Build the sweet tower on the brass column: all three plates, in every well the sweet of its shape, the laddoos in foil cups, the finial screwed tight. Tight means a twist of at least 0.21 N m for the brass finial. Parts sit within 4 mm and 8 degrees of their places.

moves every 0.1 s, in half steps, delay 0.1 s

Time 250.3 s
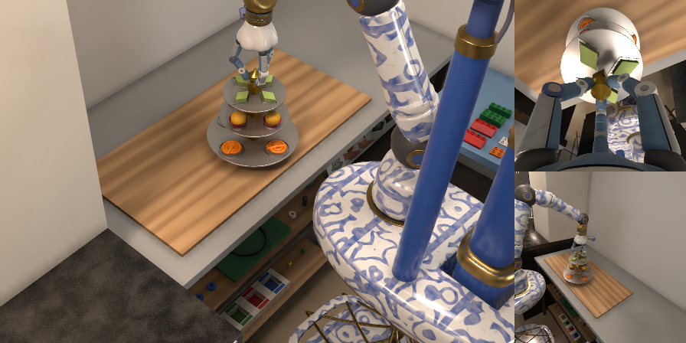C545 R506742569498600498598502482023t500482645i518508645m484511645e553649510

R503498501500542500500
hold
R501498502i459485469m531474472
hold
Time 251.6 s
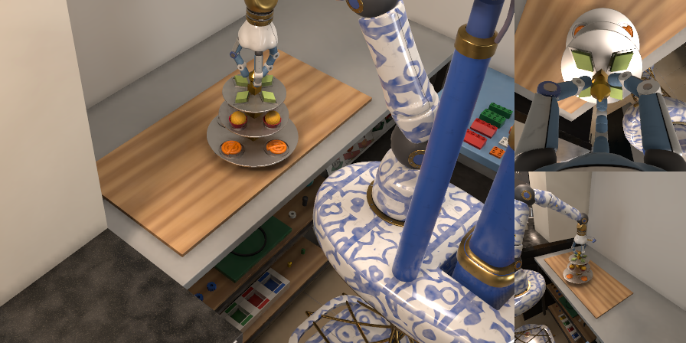C545 R507742569497600498590502457033t500476646i523509646m481514646e552649509

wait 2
Ri500501500
hold
Ri500501500
hold
R500496500t500497500i502502500m497501500
R502482499t500491500i507504500m493504500
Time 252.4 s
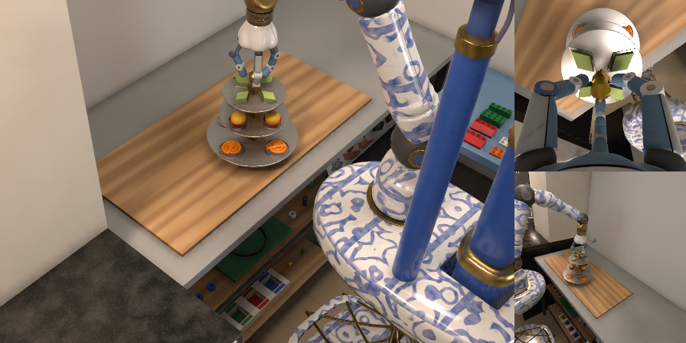C545 R507742569497600498590502457040t500472646i524514646m476514647e552649509

R504466498t500486500i512507500m488507500
R517450485t500483500i515509500m485509500
R532438470t500486500i514508500m486508500
R549434459t500491500
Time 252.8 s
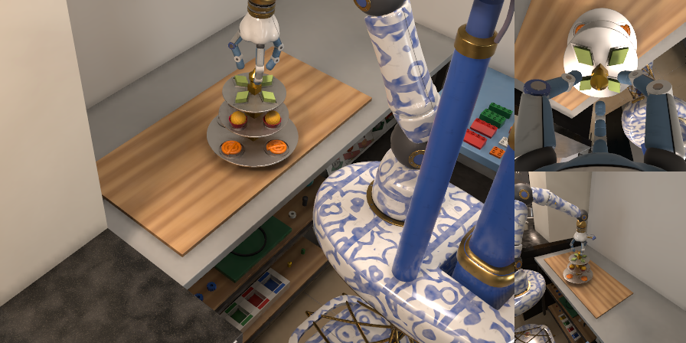C545 R508735568497600498590502457064t500459647i534520647m466520647e557647507

R558438450499500498500
R563444443
R566448441
R566454444
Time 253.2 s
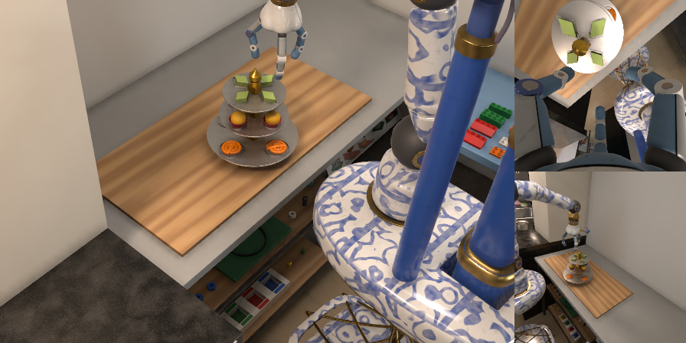C545 R519722557497600499590502457084t500450647i543525647m457525647e580642504

R560464447e595506492
R548480457e559506479
R532492470e530504476
R515500486e511502486
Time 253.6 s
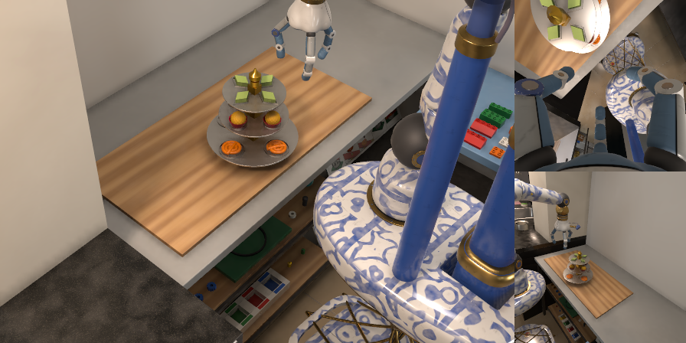C545 R532714546497600499590503457084t500450647i543525647m456525647e601642502

hold
hold
hold
hold
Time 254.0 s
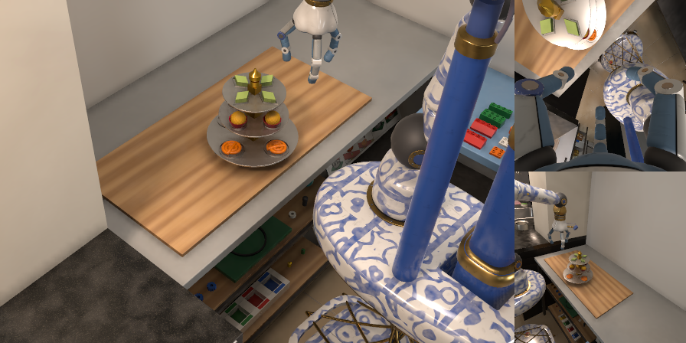C545 R534714544497600498590502457084t500450647i543525647m456525647e603643500

hold
hold
hold
hold
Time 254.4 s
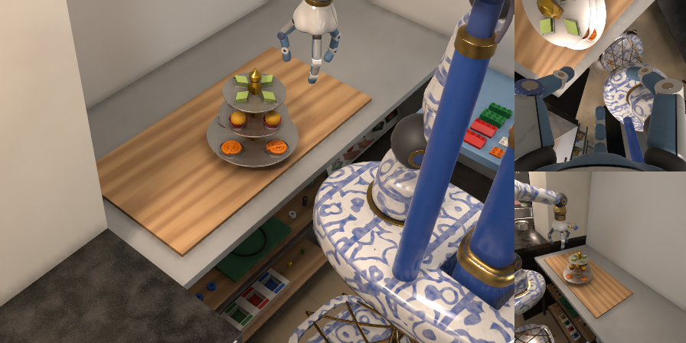C545 R534714544498600498590501457084t500450647i543525647m456525647e602643500

hold
hold
hold
hold
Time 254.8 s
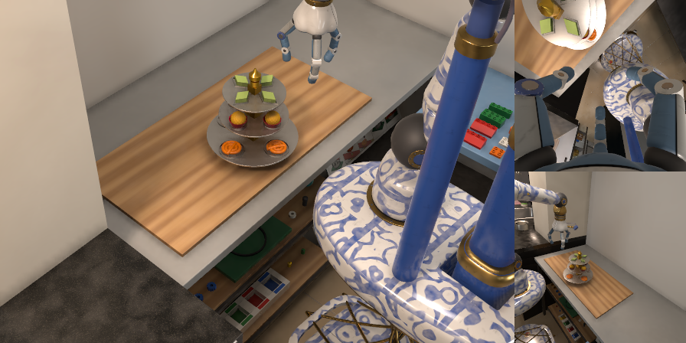C545 R534714544498600498590501457084t500450647i543525647m456525647e602643500

done
